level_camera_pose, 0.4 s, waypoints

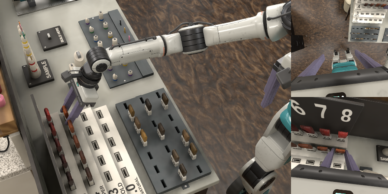R -248 1119 735, -46 87 -20, -39 0 92, 43. L 305 694 437, 0 100 0, -56 0 83, 128. Camera 1991, 1 81 59, 100 -1 0
R438780434454587480461500592043 L576673359500600500444500583128

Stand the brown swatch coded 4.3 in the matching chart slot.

R440778434454587480460500592048
